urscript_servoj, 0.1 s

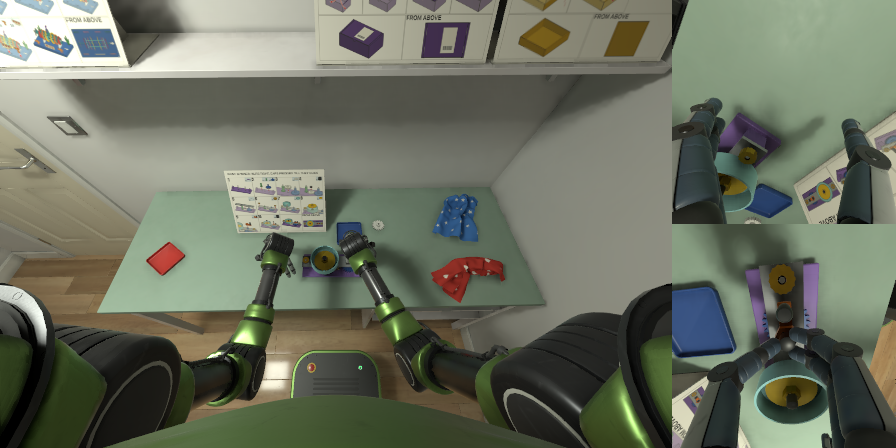R joints -24 4 83 -19 -51 -149, 522 -57 895, 0 0 -100, -100 -1 0, 8, tips 0 -12 145, 12 14 147, -12 12 146. L joints -6 0 87 -30 -59 -129, 512 220 891, 0 0 -100, 82 58 0, 126, tips 0 75 145, 12 -74 147, -12 -74 147. Torso joints 804. Base. Head 0 57. Camera 104 1 1796, 54 0 -84, 0 -100 0
servoj([-0.4168, 0.0668, 1.4536, -0.3383, -0.8897, -2.6025]) # right
rq_move(239) # right
set_thumb([0.000, -0.012, 0.145]) # right
set_index([0.012, 0.014, 0.147]) # right
set_middle([-0.012, 0.012, 0.146]) # right
servoj([-0.1111, -0.0072, 1.5267, -0.5215, -1.0239, -2.2550]) # left
rq_move(0) # left
set_thumb([0.000, 0.075, 0.145]) # left
set_index([0.012, -0.074, 0.147]) # left
set_middle([-0.012, -0.074, 0.147]) # left
set_torso([0.804])
set_base([0.000, 0.000, 0.0000])
set_head([0.0010, 1.0003])

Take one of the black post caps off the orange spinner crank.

servoj([-0.4168, 0.0533, 1.5062, -0.3286, -0.9267, -2.6184]) # right
rq_move(255) # right
set_thumb([0.000, -0.003, 0.142]) # right
set_index([0.012, 0.006, 0.144]) # right
set_middle([-0.012, 0.006, 0.144]) # right
servoj([-0.1115, -0.0089, 1.5293, -0.5217, -1.0244, -2.2549]) # left
